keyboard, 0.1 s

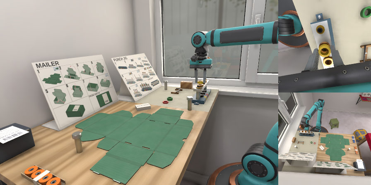R 333 218 948, 0 100 0, -87 0 50, 32. Camera 331, -2 27 96, 100 7 0

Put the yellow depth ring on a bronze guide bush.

> f2 x32
